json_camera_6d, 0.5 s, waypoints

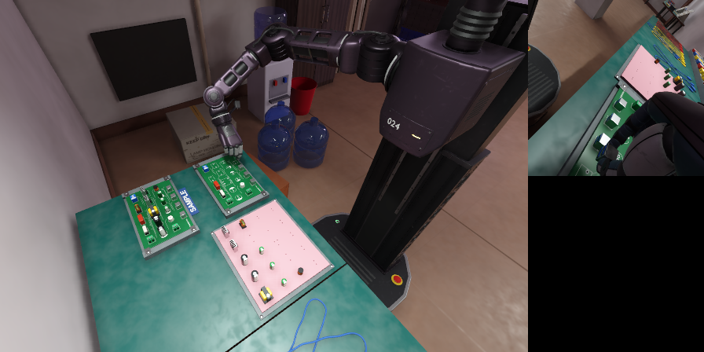R -96 -70 880, 0 69 72, 54 61 -58, 3, tips 13 28 104, 13 50 105, 6 38 53, -8 34 48, -18 34 44. Base. Camera 640, 1 -69 -73
{"arm": {"position": [-0.096, -0.070, 0.880], "rotation": [0.839, -0.389, 0.380, 0.544, 0.606, -0.581], "gripper": 0.003, "thumb": [0.013, 0.028, 0.104], "index": [0.013, 0.050, 0.105], "middle": [0.006, 0.038, 0.053], "ring": [-0.008, 0.034, 0.048], "little": [-0.018, 0.034, 0.044]}, "base": [0.000, 0.000, 0.000]}

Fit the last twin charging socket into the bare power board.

{"arm": {"position": [-0.102, -0.067, 0.899], "rotation": [0.839, -0.391, 0.379, 0.545, 0.610, -0.576], "gripper": 0.000, "thumb": [0.014, 0.038, 0.101], "index": [0.015, 0.039, 0.101], "middle": [0.006, 0.038, 0.053], "ring": [-0.008, 0.035, 0.048], "little": [-0.018, 0.034, 0.044]}, "base": [0.000, 0.000, 0.000]}
